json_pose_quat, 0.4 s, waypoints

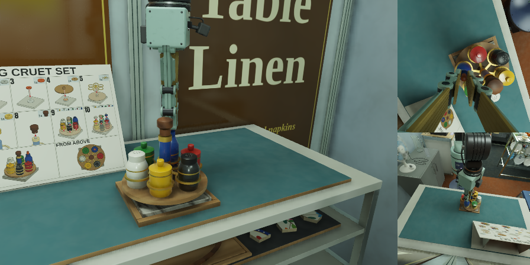R 825 177 180, 0 0 -100, -87 50 0, 15. Camera 174 451 381, 83 -45 -32, -47 -88 3
{"arm": {"position": [0.825, 0.177, 0.180], "rotation": [0.002, 0.500, -0.866, 0.000], "gripper": 0.015}}

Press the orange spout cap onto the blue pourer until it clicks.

{"arm": {"position": [0.825, 0.176, 0.180], "rotation": [0.001, 0.499, -0.866, 0.000], "gripper": 0.028}}
